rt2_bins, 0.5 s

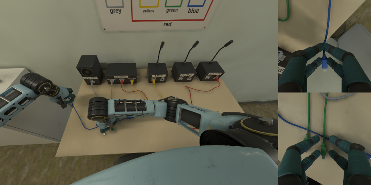R 337 82 37, 11 6 -99, 41 -91 -1, 18, tips 19 -17 131, 19 17 131, -19 17 131, -19 -17 131. L 537 281 72, 30 3 -95, -36 93 -8, 0, tips 18 2 130, 19 -7 131, -19 -11 130, -19 11 131. Base. Head -17 55. Camera 122 -19 580, 55 -17 -82, -29 -96 0

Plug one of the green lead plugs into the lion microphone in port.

0 128 128 118 128 128 128 211 128 128 128 128 128 128 128 128 128 128 128 128 128 128 128 128 128 128 255 128 128 128 128 128 128 128 128 128 128 128 128 128 128 128 128 128
